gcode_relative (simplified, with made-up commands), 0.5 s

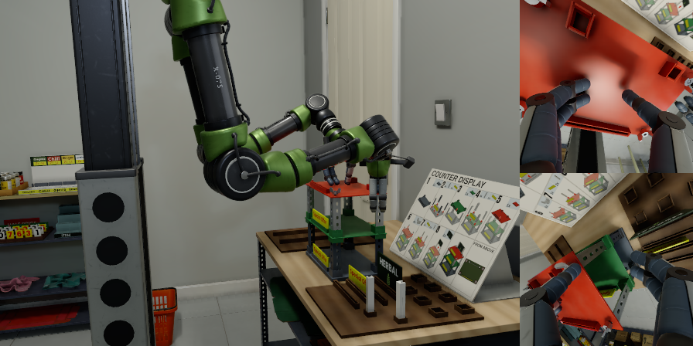R 538 6 236, 20 39 -90, -41 -80 -44, 67, tips 0 -43 145, 12 40 146, -12 40 147. L 499 178 259, 6 -14 -99, 34 -93 16, 42, tips 0 30 145, 12 -29 146, -12 -29 147. Base. Camera 23 -1069 474, 18 97 -14, 98 -19 -3

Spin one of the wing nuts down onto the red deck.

T1 G91 G1 X10.3 Y31.5 Z0.5 A0.0 B0.0 C0.0 S62.9
T1 M100 (thumb) 0.0 1.4 0.6
T2 G91 G1 X-0.2 Y-0.4 Z0.1 A0.0 B0.0 C0.0 S51.7
T2 M100 (index) 0.0 1.2 -0.1
T2 M100 (middle) 0.0 1.2 -1.0
